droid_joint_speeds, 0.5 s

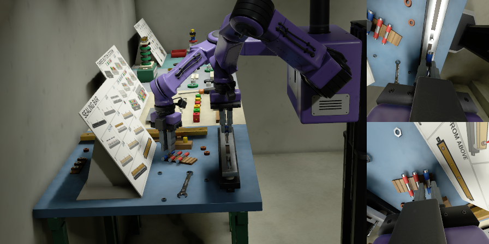R joints 94 7 71 70 -54 -89 21, 547 10 42, 0 0 -100, 91 -42 1, 18. L joints 136 23 51 127 -43 -65 8, 347 65 122, -1 0 -100, -100 -1 1, 11. Torso joints 709. Base. Camera 346 1603 655, 9 -95 -31, -100 -7 -6

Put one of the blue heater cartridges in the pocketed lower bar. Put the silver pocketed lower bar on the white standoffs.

[-0.05, -0.02, -0.02, -0.04, -0.05, 0.07, -0.04, 0.81, -0.09, -0.08, -0.09, 0.01, -0.21, 0.17, 0.04, 0.91, 0.000, 0.000, 0.000, 0.000]
